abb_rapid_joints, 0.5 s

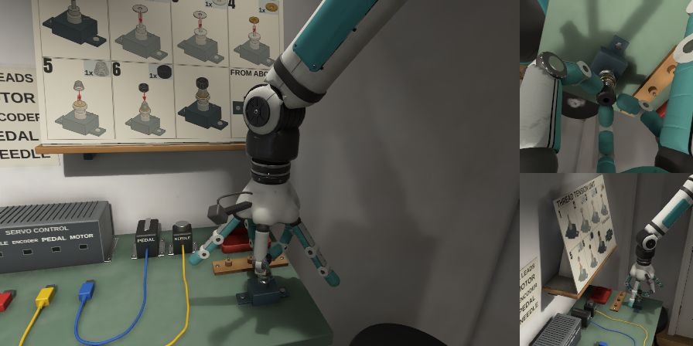R joints -60 40 100 0 40 62, 333 480 70, 0 0 -100, 100 -2 0, 23, tips 0 -20 132, 109 -36 132, 12 16 133, -12 16 132, -109 -35 132. Torso joints 743. Camera -93 435 368, 94 13 -31, 16 -99 5
MoveAbsJ [-60.3,40.0,99.5,0.0,40.4,61.6], vmax, fine, tool0;
g_MoveTo 23.4;
Set_thumb [0.0,-19.7,132.4];
Set_index [109.2,-36.0,132.3];
Set_middle [11.6,15.8,132.6];
Set_ring [-11.9,15.8,132.2];
Set_little [-109.4,-35.5,132.4];
Set_torso [743.2];

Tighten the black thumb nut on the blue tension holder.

MoveAbsJ [-60.3,40.0,99.6,-0.1,40.4,0.5], vmax, fine, tool0;
Set_thumb [0.0,-19.5,131.6];
Set_index [112.4,-36.3,129.2];
Set_middle [11.4,15.8,131.8];
Set_ring [-11.5,15.3,132.0];
Set_little [-113.1,-36.9,128.8];
